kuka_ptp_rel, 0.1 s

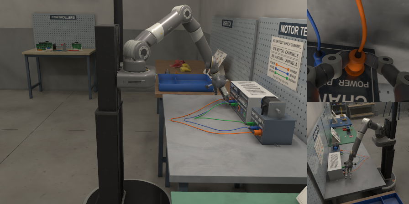R joints -43 54 -8 93 145 -14 162, 648 370 60, 45 7 -89, -14 99 0, 21, tips 0 -24 175, 30 124 158, 0 20 177, -30 126 156. Torso joints 852. Base. Camera 206 -1587 625, -3 95 -30, 100 4 1

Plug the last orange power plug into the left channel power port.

PTP_REL {A1 0.60, A2 0.22, A3 0.46, A4 -0.60, A5 0.08, A6 -0.39, A7 -0.35}
GRIP(5.8)
